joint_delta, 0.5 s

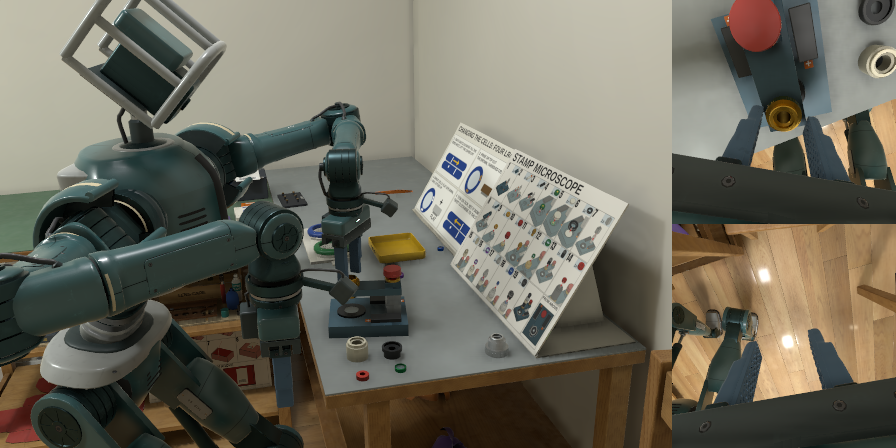R joints 131 76 -121 126 -78 92 29, 342 -321 149, -1 -1 -100, 31 -95 1, 47. L joints 100 41 -96 125 -84 87 -115, 350 123 110, 1 0 -100, -31 -95 0, 41. Torso joints 298. Base. Camera 566 -1007 616, -19 92 -33, 98 19 -5

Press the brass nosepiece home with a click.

L505500505499508506499474 B500500500
